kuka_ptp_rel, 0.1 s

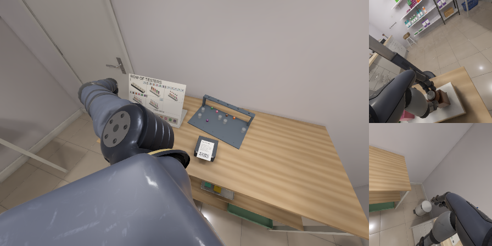R joints -52 82 100 121 95 -99 23, 351 -437 525, 0 0 -100, 100 0 0, 96, tips 15 -12 123, 21 106 124, 4 106 125, -13 107 122, -28 104 102. L joints 120 115 -148 33 -84 99 -18, -72 730 116, -2 1 -100, 52 86 0, 20, tips 15 -27 124, 25 -63 126, 6 -62 125, -10 -43 56, -22 -42 51. Torso joints 859. Base. Head 63 51. Camera 85 68 725, 29 56 -77, 89 -46 0

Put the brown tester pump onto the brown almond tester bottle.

R: PTP_REL {A1 0.03, A2 -0.13, A3 0.04, A4 0.01, A5 0.04, A6 -0.03, A7 -0.10}
L: PTP_REL {A1 -4.30, A2 2.05, A3 4.91, A4 7.37, A5 -4.90, A6 -1.53, A7 -2.06}
L: GRIP(5.2)
